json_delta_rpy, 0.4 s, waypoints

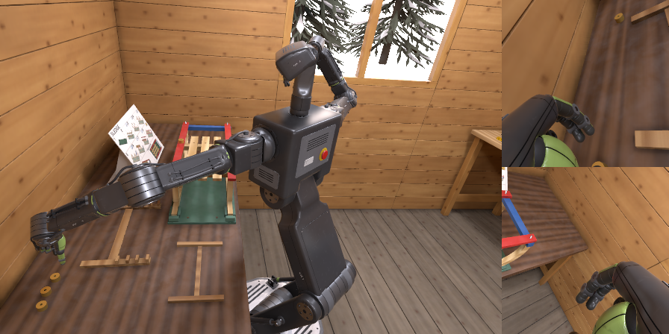R 359 -401 479, 0 0 -100, 98 -18 0, 34, tips 15 22 125, 24 71 126, 6 72 126, -10 40 66, -22 39 60. L 357 694 85, 0 0 -100, -99 10 0, 36, tips 15 -21 125, 24 -73 126, 6 -72 126, -10 -40 66, -22 -39 60. Base. Camera -521 816 831, 59 -65 -48, -71 -70 7

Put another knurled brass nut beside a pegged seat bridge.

{"right": {"position": {"x": 0.5, "y": 0.4, "z": -0.1}, "thumb": {"thumb_x": -0.1, "thumb_y": -0.3, "thumb_z": 0.0}, "index": {"index_x": 0.0, "index_y": 0.4, "index_z": 0.0}, "middle": {"middle_x": 0.0, "middle_y": -0.4, "middle_z": 0.1}, "ring": {"ring_x": 0.0, "ring_y": -0.1, "ring_z": 0.0}, "little": {"little_x": 0.5, "little_y": 0.0, "little_z": -0.5}}, "left": {"position": {"x": -1.1, "y": 30.6, "z": -24.9}, "rotation": {"roll": 0.2, "pitch": -0.2, "yaw": 9.3}, "thumb": {"thumb_x": 0.1, "thumb_y": 0.1, "thumb_z": 0.0}, "index": {"index_x": 0.0, "index_y": -0.1, "index_z": 0.0}, "middle": {"middle_x": 0.0, "middle_y": -0.1, "middle_z": 0.0}, "ring": {"ring_x": 0.0, "ring_y": 0.3, "ring_z": -0.6}, "little": {"little_x": 0.2, "little_y": 0.0, "little_z": 0.0}}, "base": {"forward": 0.1, "left": -0.2, "turn_left": 0.0}}
